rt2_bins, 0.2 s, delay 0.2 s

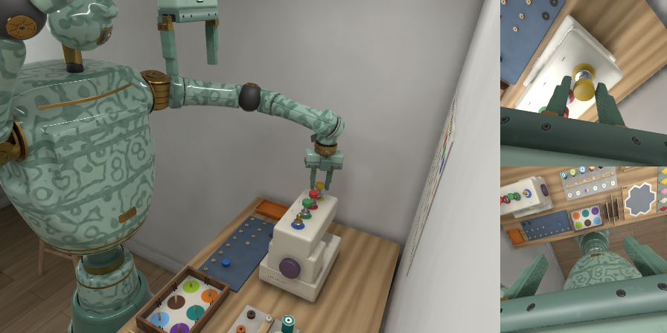R 382 11 712, 6 0 -100, 0 -100 0, 110. L 540 441 280, 1 0 -100, 89 46 1, 36. Base. Camera 801 -520 847, -42 78 -46, 87 50 4

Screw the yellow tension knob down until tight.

0 128 128 128 128 128 128 0 128 128 128 128 128 128 216 128 128 128
